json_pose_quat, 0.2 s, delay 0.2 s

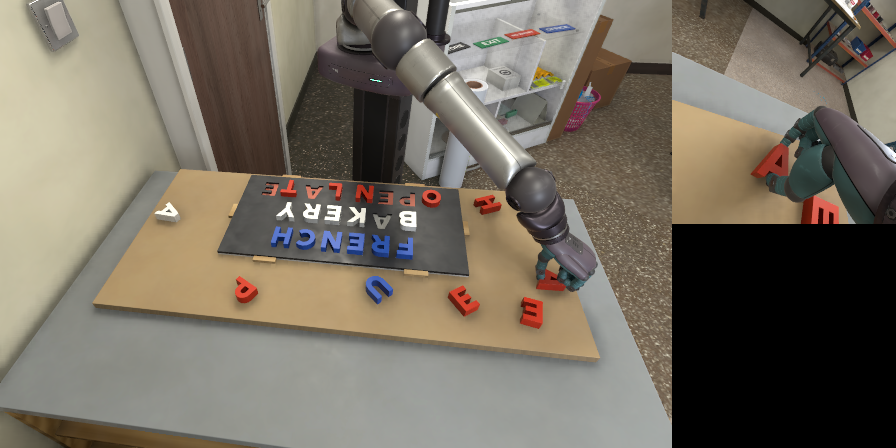R 408 624 39, 0 0 -100, -10 100 0, 23, tips 15 19 124, 15 71 125, 7 44 71, -10 40 63, -21 39 57. Base. Camera 1029 491 682, -60 -36 -71, -50 86 -2
{"arm": {"position": [0.408, 0.624, 0.039], "rotation": [0.000, -0.048, 0.999, 0.001], "gripper": 0.023, "thumb": [0.015, 0.019, 0.124], "index": [0.015, 0.071, 0.125], "middle": [0.007, 0.044, 0.071], "ring": [-0.010, 0.040, 0.063], "little": [-0.021, 0.039, 0.057]}, "base": [0.000, 0.000, 0.000]}

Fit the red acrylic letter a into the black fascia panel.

{"arm": {"position": [0.408, 0.622, 0.056], "gripper": 0.008, "thumb": [0.015, 0.033, 0.121], "index": [0.016, 0.057, 0.122], "middle": [0.007, 0.044, 0.066], "ring": [-0.010, 0.040, 0.058], "little": [-0.021, 0.039, 0.054]}}
